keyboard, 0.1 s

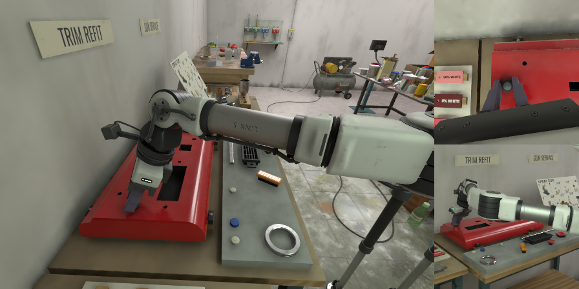R -170 337 331, -45 89 -8, -17 0 98, 23. Base. Camera 1275, 1 51 86, 100 -3 0

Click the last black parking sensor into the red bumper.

> z13
